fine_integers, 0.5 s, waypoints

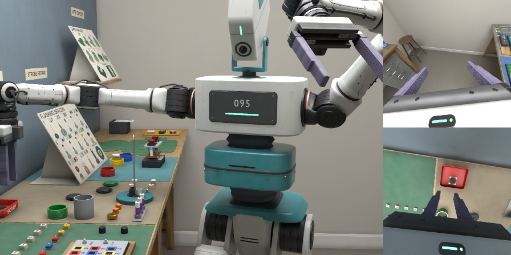R 412 -635 112, 1 -1 -100, -95 -32 0, 43. L 556 323 435, 62 50 -60, 63 -77 0, 128. Base. Camera 1459 357 476, -92 -36 -15, -37 93 0
41222,-63461,11220,25483,-18323,131,4306,55610,32319,43500,-24228,-8639,-12086,12800,0,0,0

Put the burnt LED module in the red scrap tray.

41524,-61093,14132,25491,-18320,32,4306,55615,32310,43498,-24234,-8636,-12088,12800,-22,4,0
